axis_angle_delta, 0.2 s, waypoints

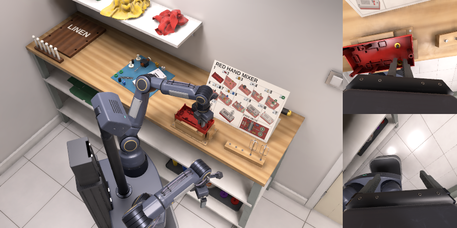R 296 -242 68, 0 0 -100, -1 -100 0, 110. L 437 100 108, 0 1 -100, 38 -93 -1, 15. Base. Camera 17 -838 1484, 17 60 -79, 95 -30 -2

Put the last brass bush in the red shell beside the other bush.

left position: 0.0 0.0 -0.3; gripper: 1.1
base: 0.0 0.0 0.0
